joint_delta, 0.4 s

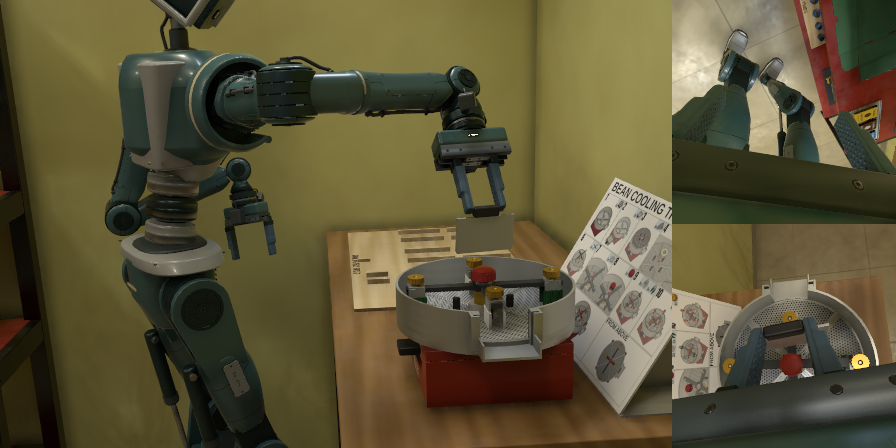R joints 68 106 -71 105 -121 101 110, 238 -673 294, -24 -58 -78, -93 38 0, 39. L joints -22 14 -12 135 22 -105 50, 227 156 37, 0 -24 -97, 44 -87 22, 110. Torso joints 484. Base. Camera -527 -1516 549, 50 83 -24, 85 -52 -5

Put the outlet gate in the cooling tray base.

R470477433408423460545488 B500500500
